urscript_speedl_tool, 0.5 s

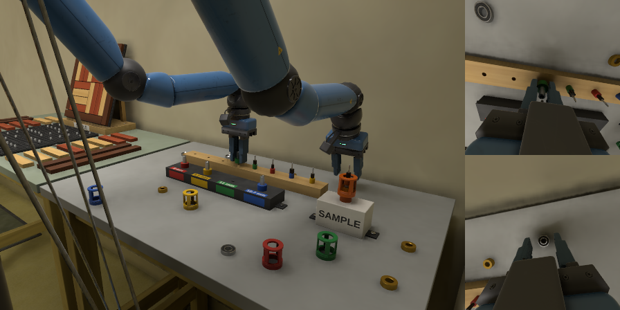R 318 312 846, 21 94 27, 79 0 -61, 46. L 20 302 942, 0 100 0, 79 0 -61, 23. Base. Camera 1203, 0 30 95, 100 0 0

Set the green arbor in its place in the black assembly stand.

speedl(in_tool([0.000, 0.000, 0.000, 0.00, 0.00, 0.00]), a=5) # right
rq_move(129) # right
speedl(in_tool([-0.085, 0.050, -0.083, 0.00, 0.00, 0.00]), a=5) # left
rq_move(255) # left
set_base([0.000, 0.000, 0.000])
